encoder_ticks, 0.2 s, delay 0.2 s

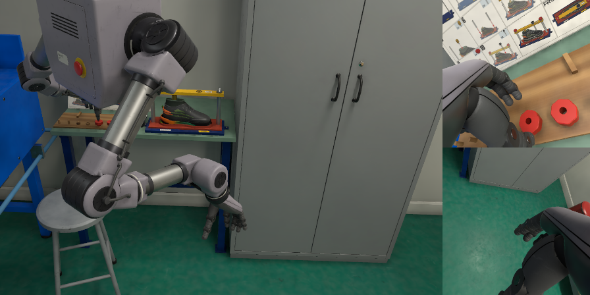R joints -50 6 130 0 -60 0, 143 -299 883, -28 -9 -96, 96 6 -29, 96, tips 15 -12 123, 26 105 124, 5 106 125, -16 106 122, -40 102 103. L joints -19 43 75 6 -41 75, 313 664 845, 0 0 -100, -51 -86 0, 50, tips 15 -15 125, 23 -79 125, 5 -80 125, -11 -40 66, -27 -38 60. Torso joints 599. Base. Camera -502 -903 1691, 63 59 -51, 70 -71 4
1475,2118,3531,2048,1370,2048,96,15,-12,123,26,105,124,5,106,125,-16,106,122,-40,102,103,1835,2536,2897,2118,1577,2900,50,15,-15,125,23,-79,125,5,-80,125,-11,-40,66,-27,-38,60,599,0,0,2048

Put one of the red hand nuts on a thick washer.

1475,2117,3531,2048,1370,2048,96,15,-12,123,26,105,124,5,106,125,-16,106,122,-40,102,103,1869,2505,2845,2096,1602,2880,50,15,-15,125,23,-79,125,5,-80,125,-11,-40,66,-27,-38,59,599,0,0,2048
